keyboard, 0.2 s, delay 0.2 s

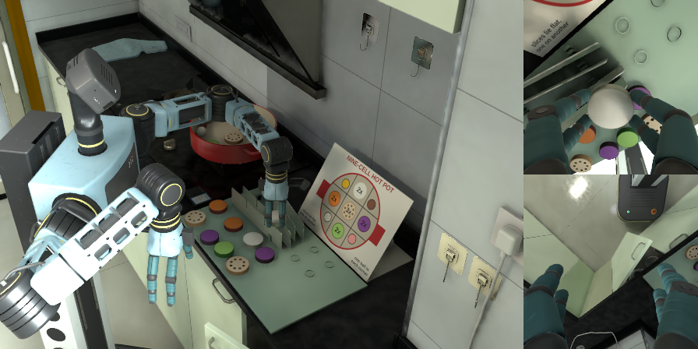R -183 875 891, 0 100 0, 17 0 98, 112, tips 19 -66 131, 19 66 131, -19 66 131, -19 -66 131. L 39 1102 1355, 1 100 0, -8 0 -100, 46, tips 19 31 131, 19 -31 131, -19 -31 131, -19 31 131. Base. Camera 1213, 0 58 82, 100 0 0

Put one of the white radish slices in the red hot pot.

L> a9 r11 w46 q3 x15
